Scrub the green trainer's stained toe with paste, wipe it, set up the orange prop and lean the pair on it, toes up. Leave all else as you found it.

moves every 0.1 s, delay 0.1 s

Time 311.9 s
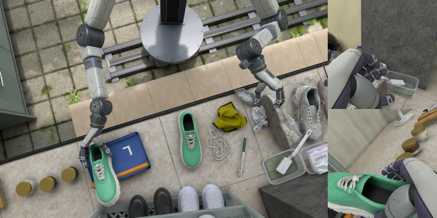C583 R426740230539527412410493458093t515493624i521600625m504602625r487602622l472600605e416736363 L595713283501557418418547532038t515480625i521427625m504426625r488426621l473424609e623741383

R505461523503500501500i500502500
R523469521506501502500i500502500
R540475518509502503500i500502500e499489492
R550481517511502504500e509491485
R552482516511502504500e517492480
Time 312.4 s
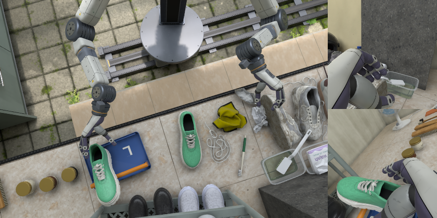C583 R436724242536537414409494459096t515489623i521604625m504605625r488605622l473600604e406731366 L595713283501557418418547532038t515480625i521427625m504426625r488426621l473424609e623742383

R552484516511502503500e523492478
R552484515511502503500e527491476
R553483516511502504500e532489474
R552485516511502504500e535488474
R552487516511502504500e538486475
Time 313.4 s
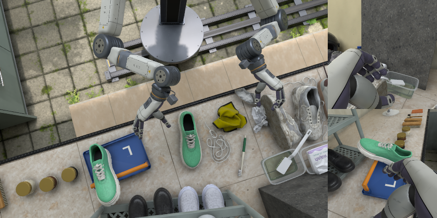C583 R490715260523572434406498465096t515489623i521604625m504605625r488605622l473600604e440720344 L595713283501557418418547532038t515480625i521427625m504426625r488426621l473424609e623742383

R551515515511502503500e547492494
R550516515512502503500e547490496
R548520515511502502500e541486497
R543523513509502502500e532482497
R527532508506502502500e516487498
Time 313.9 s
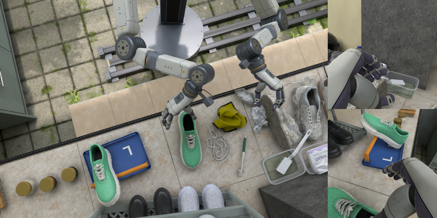C583 R515724269516584449405500469096t515489623i521604625m504605625r488605622l473601604e463715341 L595713283501557418418547532038t515480625i521427625m504426625r488426621l473424609e623742383

R512537504e500494499
R502527501e495499499
R499511500501500499500
R500501500
hold
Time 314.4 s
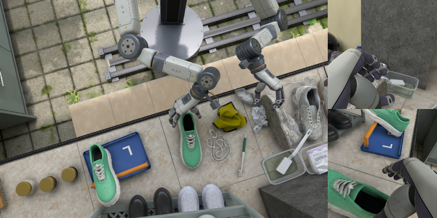C583 R520736271515586452404500471096t515489623i521604625m504605625r488605622l473601604e467711340 L595713283501557418418547532038t515480625i521427625m504426625r488426621l473424609e623742383

hold
R503515494500501500500t500509501i500495500m500494500r500496500l500495503e505497500
R507530488500502500500e510495501
R508535486500503500500i500495500m500494500r500496500e515493501
R506530488t499505500i500495500m500494500r500496500l500498501e515493500
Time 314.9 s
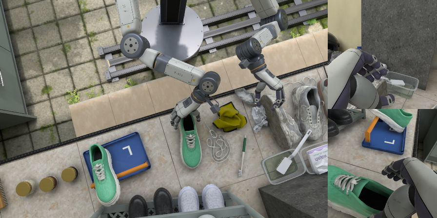C583 R522744267514586452404500472087t516497624i521599625m504600625r488601622l473596606e469710340 L595713283501557418418547532038t515480625i521427625m504426625r488426621l473424609e623741383

R504524490500501500500t499505500i500494500m500494500r500496500e513494501
R502519492t500505500i501494500m500494500r500496500l500498501e510497501
R501511495t500506500i501494500m500494500r500496500l500496502e507498500
Rt500505500i500494500m500494500r499496500l500496502
Rt500501500i500494500m500495500r499496500l500496501
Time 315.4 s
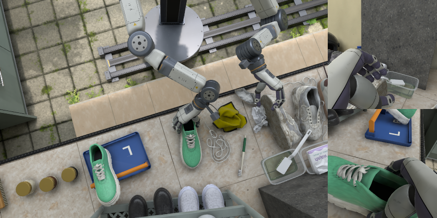C583 R524754263513586451403500474072t515503624i521590625m504591625r488595622l473593608e475708341 L595713283501557418418547532038t515480625i521427625m504426625r488426621l473424609e623742383

Rt500499500i500494500m500495500r500496500l500496501
Ri500499500m500495500r500496500l500496500
Rm500495500r500495500l499499499
Rt500502500i500499500m500500501r500493500l499499499
Rt500515500i500492500m500498500r500491500l499499498
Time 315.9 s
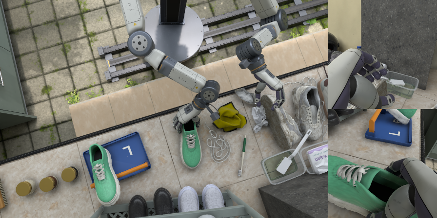C583 R524754263513587452403500474068t515502624i521586625m504585625r487588622l474583611e475708341 L595713283501557418418547532038t515480625i521427625m504426625r488426621l473424609e623742383

Rt501527498i500486499m500495499l499500498
Rt501535496i499482498m500491498
Rt501533496r500496499
Rt501534495i499480498m500489498r500495499l500498500
Rt501532495
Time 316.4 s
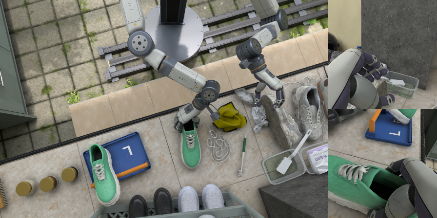C583 R524754263513587452404500474061t516508625i521584625m504584625r487582622l473582609e475708341 L595713283501557418418547532038t515480625i521427625m504426625r488426621l473424609e623742383

Ri500480498m501489499r501495500
Rr501495500
R500490500499500500500
R500472500496499499500
R496457499493498499500
R488453497490497499500
R475460493488496498500e459485493
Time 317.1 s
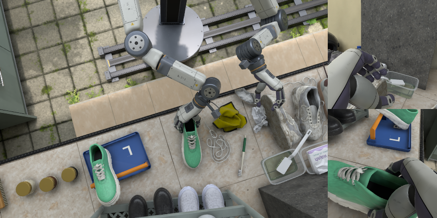C583 R523744263514584448404499472057t515509625i521581626m504581625r488580621l473580609e471704339 L595713283501557418418547532038t515480625i521427625m504426625r488426621l473424609e623742383

R461471487486495497500e445492496
R451481483485494496500e438498500
R447486482484494496500e437500505
R447489481485494497500e442501509
R447492481486495497500e447502512
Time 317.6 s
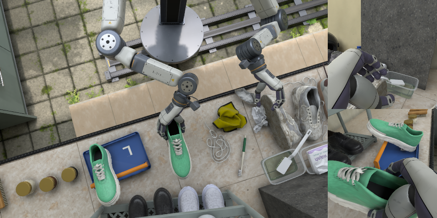C583 R504730255524568431407497464057t515509625i521581626m504581625r488580621l473580609e444701338 L595713283501557418418547532038t515480625i521427625m504426625r488426621l473424609e623742383

R447496481488496497500
R447499481490496497500
R447501480492496497500e462506517
R446503480492497497500e466503517
R447505480492497498500e471504516
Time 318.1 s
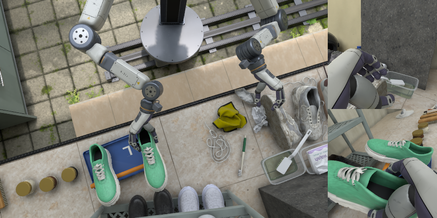C583 R477728244533552422410494457057t515509625i521581626m504581625r488580621l473580609e420703345 L595713283501557418418547532038t515480625i521427625m504426625r488426621l473424609e623742383

R450511482493497498500e477514516
R462521486495498498500e486523514
R478531492497499499500t503532494i500483497m500492498r499496500e497530510
R493530498e504528506
R500516500
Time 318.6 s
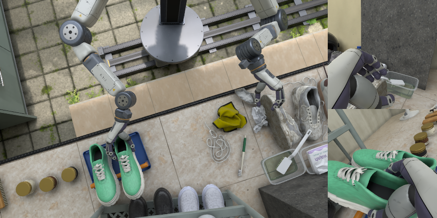C583 R455736236539544419412492454057t515509625i521581625m504581625r488580621l473580609e411711353 L595713283501557418418547532038t515480625i521427625m504426625r488426621l473424609e623742383

hold
hold
hold
R500499500499500499500
hold
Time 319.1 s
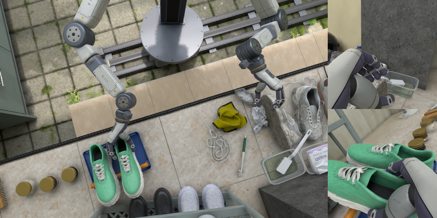C583 R455740236538544419411492454057t515509625i521582625m504581625r487580622l473580609e412715353 L595713283501557418418547532038t515480625i521427625m504426625r488426621l473424609e623741383

R500503501498500500500
R501510501e503514504
R501514501498499500500e504519505
R501511501e503515504
R500505501e502509503
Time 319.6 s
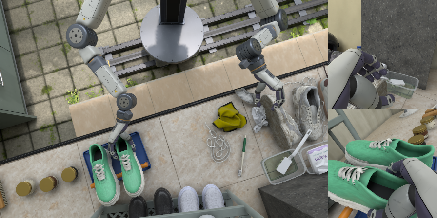C583 R455744236539542418412491453057t515509625i521582625m504581625r487580622l473580609e413719354 L595713283501557418418547532038t515480625i521427625m504426625r488426621l473424609e623741383

hold
hold
hold
hold
R500500500t501523497i500487498m500494499
Rt500508500i500496500m500498500r500499500
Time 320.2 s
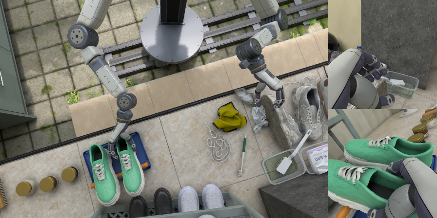C583 R455745236539541418412491454057t516509625i521582625m504581625r487580622l473580609e413722355 L595713283501557418418547532038t515480625i521427625m504426625r488426621l473424609e623741383

Rt500499500i500501500m500501500r500501500l500501500
Rt500497500i500503500m500503500r500504500l500504500
Rt500496500i500505500m500505500r500505500l500506500
Rt500487499i500513500m500515500r500517500l500514497
Rt499487499i500514500r500514500
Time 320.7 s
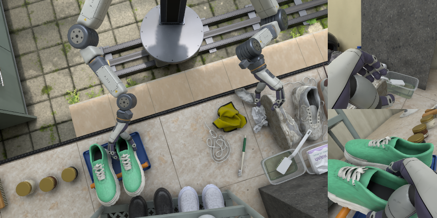C583 R455745236539541418412491454065t516505625i521586625m503585625r487583622l473584609e413722355 L595713283501557418418547532038t515480625i521427625m504426625r488426621l473424609e623741383

Rt499494500i500508500m501508500r501510500l500508498
hold
Rt500503501
R500500500t500502500i500499500l500502499
hold
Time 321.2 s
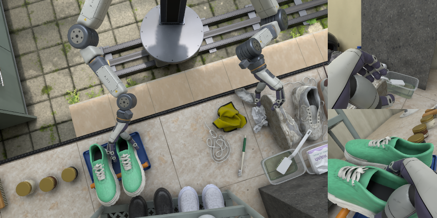C583 R455745236539541418412491454087t515495624i521598626m504597625r488597622l472596607e413722355 L595713283501557418418547532038t515480625i521427625m504426625r488426621l473424609e623741383

hold
hold
hold
R497484508
R493467515
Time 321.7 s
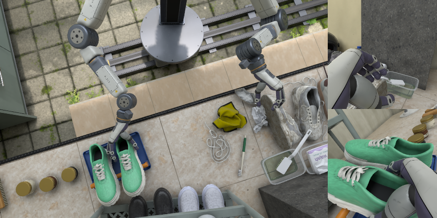C583 R455745236539541418412491454085t515497624i521597626m504597625r488597622l472598606e413722355 L595713283501557418418547532038t515480625i521427625m504426625r488426621l473424609e623741383

R490457519500500501500
R491458518e479480507
R490455515501501503500e481477506
R487452514501502504500e483475505
R482453515501502505500e483475507
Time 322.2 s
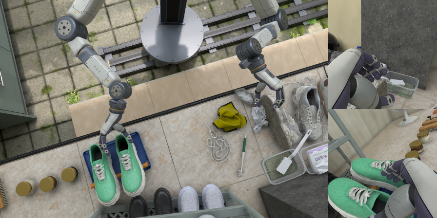C583 R451725244538542418412490454085t515497624i521597626m504597625r488597622l472598606e403713359 L595713283501557418418547532038t515480625i521427625m504426625r488426621l473424609e623742383

R475457518501502507500
R468466523501502507500
R462474527501502507500
R459481529501502507500
R461484528501502506500e474486532
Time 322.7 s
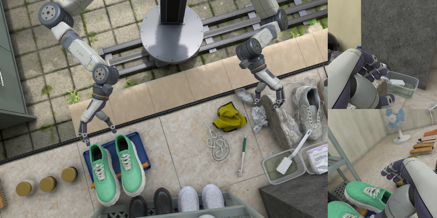C583 R436705255529548417412481458085t515497624i521597626m504597625r488597622l472598606e392703367 L595713283501557418418547532038t515480625i521427625m504426625r488426621l473424609e623742383

R475491518501502504500
hold
hold
hold
hold
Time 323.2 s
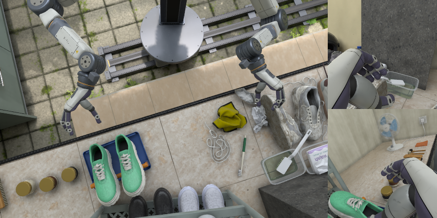C583 R426701263524550417412476459085t515497624i521597626m504597625r488597622l472598606e385699376 L595713283501557418418547532038t515480625i521427625m504426625r488426621l473424609e623742383

hold
R500500500
hold
hold
hold
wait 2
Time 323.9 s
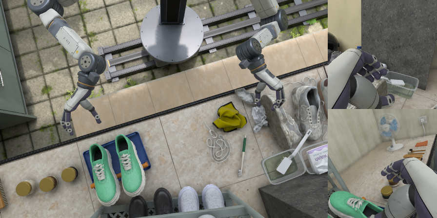C583 R425701263524550417412476459085t515497624i521597626m504597625r488597622l472598606e385699376 L595713283501557418418547532038t515480625i521427625m504426625r488426621l473424609e623742383

hold
hold
hold
hold
hold
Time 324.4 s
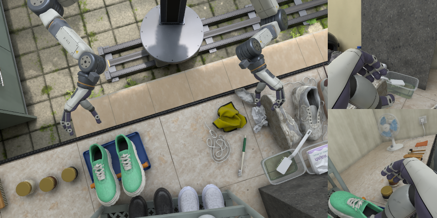C583 R425701263524550417412476459085t515497624i521597626m504597625r488597622l472598606e385699376 L595713283501557418418547532038t515480625i521427625m504426625r488426621l473424609e623742383

done
